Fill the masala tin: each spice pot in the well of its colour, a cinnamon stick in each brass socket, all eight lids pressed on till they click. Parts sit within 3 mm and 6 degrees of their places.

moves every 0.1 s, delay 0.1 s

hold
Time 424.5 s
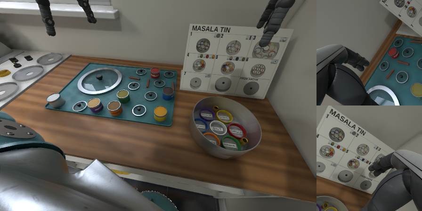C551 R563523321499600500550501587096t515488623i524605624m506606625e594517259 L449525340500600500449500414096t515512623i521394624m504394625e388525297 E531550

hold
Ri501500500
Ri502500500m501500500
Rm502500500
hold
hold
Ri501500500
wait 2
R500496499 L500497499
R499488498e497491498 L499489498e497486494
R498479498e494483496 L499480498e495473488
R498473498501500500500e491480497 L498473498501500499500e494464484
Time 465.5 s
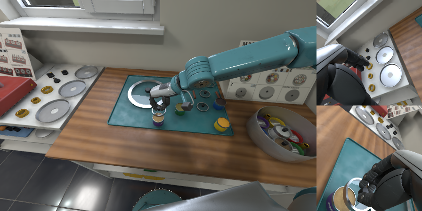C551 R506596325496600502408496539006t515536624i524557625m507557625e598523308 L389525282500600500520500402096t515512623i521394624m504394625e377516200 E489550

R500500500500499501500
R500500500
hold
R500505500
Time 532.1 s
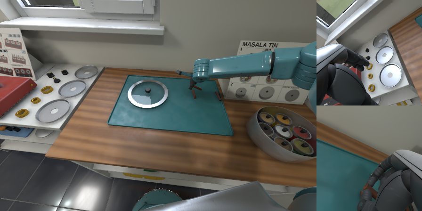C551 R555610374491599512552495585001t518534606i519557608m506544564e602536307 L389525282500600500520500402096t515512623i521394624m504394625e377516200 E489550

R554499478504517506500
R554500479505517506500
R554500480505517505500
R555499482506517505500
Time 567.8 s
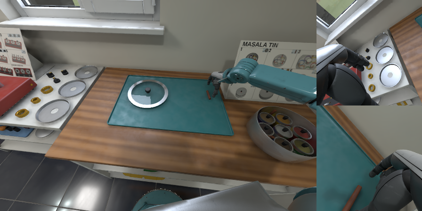C551 R579609370500600505497495600054t515499625i515594625m506543574e624553286 L389525282500600500520500402096t515512623i521394624m504394625e377516200 E489550

Re500487503
Re500486503
Re500486503
Re500487502
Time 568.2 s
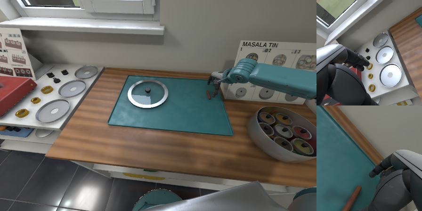C551 R579609370500600505497495600054t515499625i515594625m506543574e624547287 L389525282500600500520500402096t515512623i521394624m504394625e377516200 E489550

Re498487504
hold
hold
R500500500
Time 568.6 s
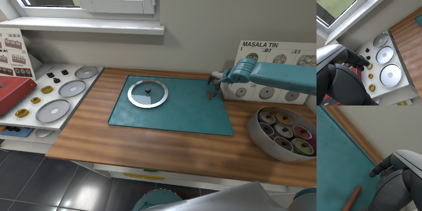C551 R579609370500600505497495600054t515499625i515594625m506543574e624542288 L389525282500600500520500402096t515512623i521394624m504394625e377516200 E489550

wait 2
R500495500500505500500i500499500
R500489500500511500500t500504499i500493496
R499483500500516500500t500508495i500488488
R499481501500519500500t500511487i501487483e493492509
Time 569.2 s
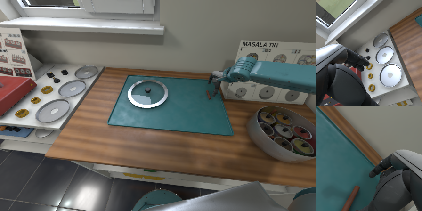C551 R579607370500600505504495600052t515500625i515592625m506543574e624542289 L389525282500600500520500402096t515512623i521394624m504394625e377516200 E489550

R498480501500520500500t500512483i501490486
R497480502500520500500t500510486i501490493
R495481502500520500500t501511492i501490498
R493481503500520499500t501511497i501489499
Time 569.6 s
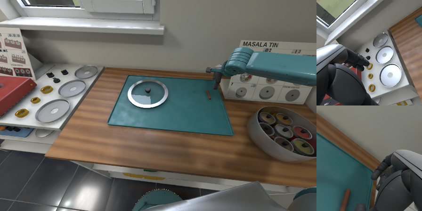C551 R579599370501600504531495595030t516515609i516576608m506543574e621539292 L389525282500600500520500402096t515512623i521394624m504394625e377516200 E489550

R490485505500520499500t502511500i501495500
R486489507500520500500t501509500i501495500
R484498508500520500500
R485506506500520500500t499495499i500497499e471500521
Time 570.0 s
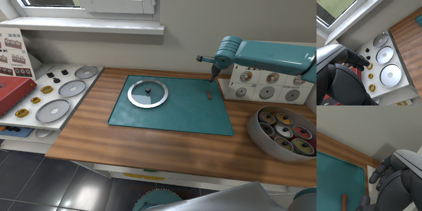C551 R575592372503600504557495582013t517527607i517567608m506543574e613537300 L389525282500600500520500402096t515512623i521394624m504394625e377516200 E489550

R493512501500520499500t499495499i500496499m500500497
R503514495500520499500t500499500i500499500m500501500
R511515491500520500500
R514513490501520500500t501504500m500500502
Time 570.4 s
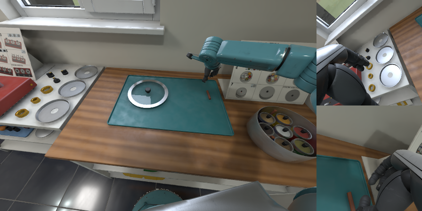C551 R572596373504600502578495562013t517525606i518563607m506543573e603539307 L389525282500600500520500402096t515512623i521394624m504394625e377516200 E489550

R514514491500520500500t500500499i500499500
R512515492500520500500t500501499i500498499m500500498
R510518493500520500500t500501500i500499500m500501500
R508520494500520500500t500502500i500499499m500500498e489509505
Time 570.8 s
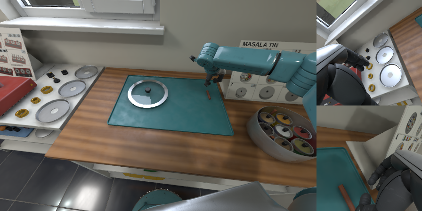C551 R577602369504600502593495537011t517528606i518563608m506543574e602543307 L389525282500600500520500402096t515512623i521394624m504394625e377516200 E489550

R506522496500520500500t500502500i500499500m500500498e486509506
R504521497500519500500t500501500i500501500m500500501
R502519498500516499500t500501501
R501514499500512499500
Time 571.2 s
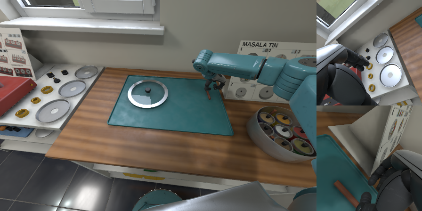C551 R580611367504600500600496509008t517530606i518562607m506544572e596547310 L389525282500600500520500402096t515512623i521394624m504394625e377516200 E489550

R500508500500507500500
hold
hold
hold
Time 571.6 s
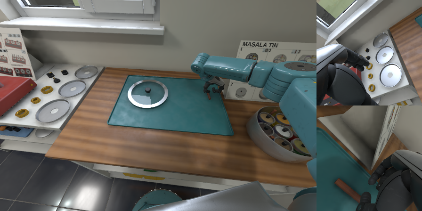C551 R580615367505600500600495497008t517530607i518564607m506544574e593550311 L389525282500600500520500402096t515512623i521394624m504394625e377516200 E489550

hold
hold
R500499501
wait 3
R501505511
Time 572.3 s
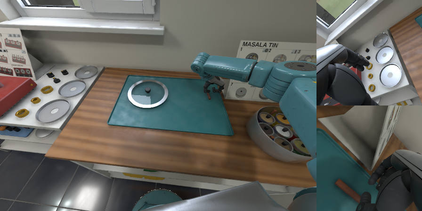C551 R580615367505600500600495497008t517530607i518564607m506544574e593550311 L389525282500600500520500402096t515512623i521394624m504394625e377516200 E489550

R501511522
R500518524
R500521520
R500520511
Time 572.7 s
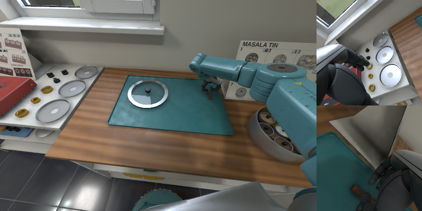C551 R580620375505600499600495497008t517530607i518564607m506544574e585552313 L389525282500600500520500402096t515512623i521394624m504394625e377516200 E489550

R500515504
R500509501
hold
hold
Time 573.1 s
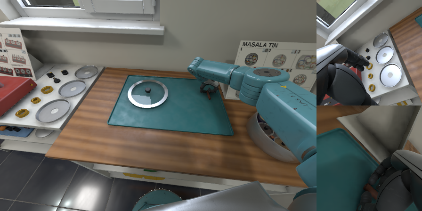C550 R580625377505600500600495497008t517531606i518564607m506544574e579556314 L389525282500600500520500402096t515512623i521394624m504394625e377516200 E489550

Rt501502500i500498500
Rt501504500i500495500
hold
Rt501503501i501495500
Ri500495500
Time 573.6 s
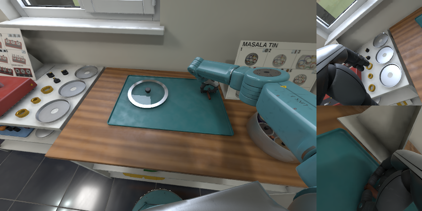C550 R580625377505600500600495497003t517534605i518560608m506544574e579556314 L389525282500600500520500402096t515512623i521394624m504394625e377516200 E489550

Rt500498501i500499500
Rt500500499i500498498m500500498
Rm500500497
Rt501503499i501497499
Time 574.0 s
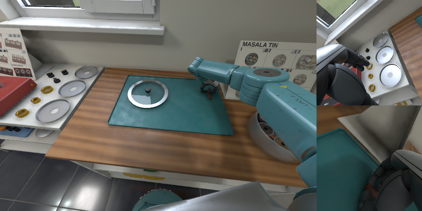C551 R580625377505600500600495497002t517534605i518558607m506544573e579556314 L389525282500600500520500402096t515512623i521394624m504394625e377516200 E489550

Rm500500497
Rm500500497
Ri500497499m500500497
Rm500500497
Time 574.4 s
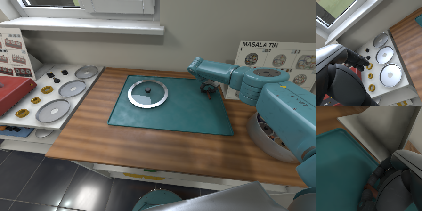C550 R580625377505600500600495497001t518535605i519558607m506544569e579556314 L389525282500600500520500402096t515512623i521394624m504394625e377516200 E489550

R500501500m500500497
R500497500
R500490500m500500497
R500482500
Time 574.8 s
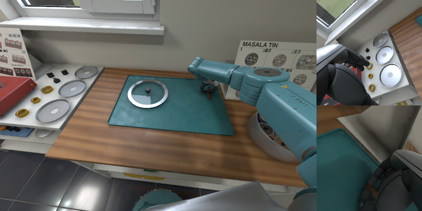C551 R580624377505600500600495497001t518535605i518558607m506544566e579556314 L389525282500600500520500402096t515512623i521394624m504394625e377516200 E489550

R500478500
R500482500
hold
hold
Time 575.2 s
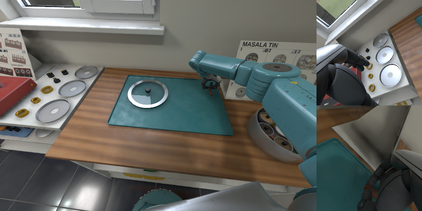C551 R580617377505600500600495497001t518535606i518558607m506544564e582552314 L389525282500600500520500402096t515512623i521394624m504394625e377516200 E489550

hold
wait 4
R500500499
hold
hold
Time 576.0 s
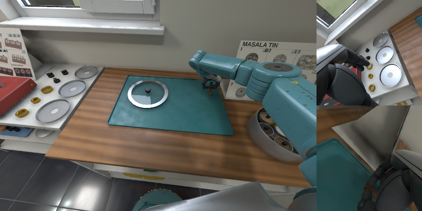C551 R580617377505600500600495497001t518535606i518558607m506544564e583552314 L389525282500600500520500402096t515512623i521394624m504394625e377516200 E489550

hold
R501486499502498500500e511489499
R503471498505496500500e524481496
R509460494507495500500e535477491
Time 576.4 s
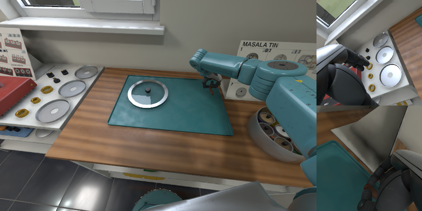C551 R581613377505600502600495499001t518535606i518557607m506544564e584551313 L389525282500600500520500402096t515512623i521394624m504394625e377516200 E489550

R516459490508494500500e541478486
R525468486508494500500
R532481482508494501500
R541493478509493501500
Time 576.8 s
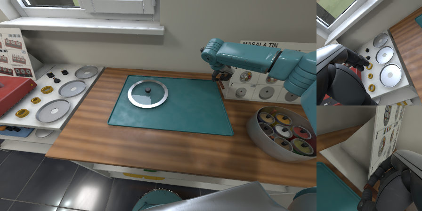C551 R588599373505599514600494507001t518535606i518557607m506544564e601542308 L389525282500600500520500402096t515512623i521394624m504394625e377516200 E489550

R548502475511491502500
R552512475513490502500
R552519477514490503500
R547524475514489503500
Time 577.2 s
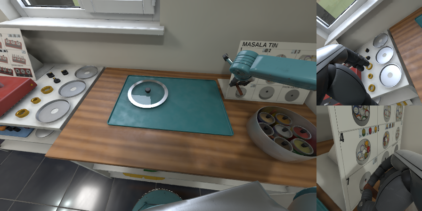C550 R608600364499595531598495518001t518535606i518557607m506544564e623542290 L389525282500600500520500402096t515512623i521394624m504394625e377516200 E489550

R540525470513489504500
R528517468510491503500
R517506471506495502500
R509493480499498500500
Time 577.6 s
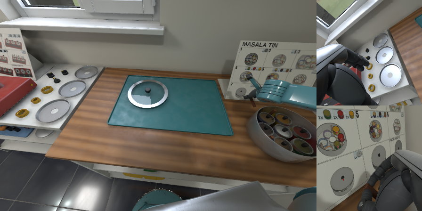C550 R622608352490588546595495531001t518535606i518557607m506544564e636542266 L389525282500600500520500402096t515512623i521394624m504394625e377516200 E489550

R506484487493500498500
R505478489488501496500
R506479486485501495500
R507481481482500494500
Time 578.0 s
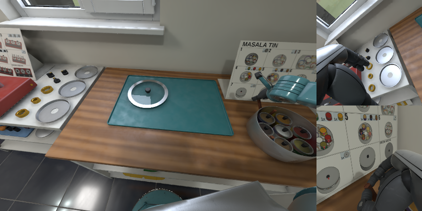C551 R625602345493593536595495532001t518535606i518557607m506544564e639540259 L389525282500600500520500402096t515512623i521394624m504394625e377516200 E489550

R508484477481500494500
R509488474482501494500
R510490474485501495500
R509486478489500496500
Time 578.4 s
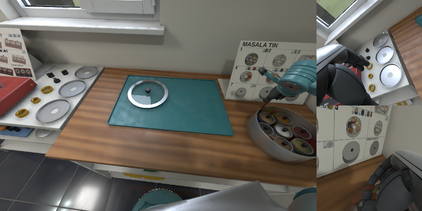C551 R629596335501599511594495532001t518535606i518557607m506544564e639539257 L389525282500600500520500402096t515512623i521394624m504394625e377516200 E489550

R507481482493499497500e503501489
R509480483495497498500e504502482
R514484481496495498500t499503499m500501500e504502474
R523493473496492498500
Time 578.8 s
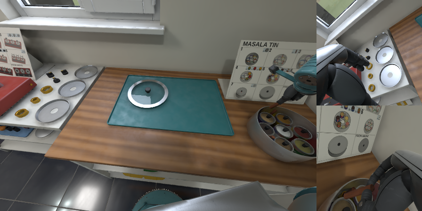C551 R633588326505600502593495536001t518535606i518557607m506544564e640539252 L389525282500600500520500402096t515512623i521394624m504394625e377516200 E489550

R530503464496489497500
R534508458496488496500
R534510456496488496500
R532510455496488496500e487497440
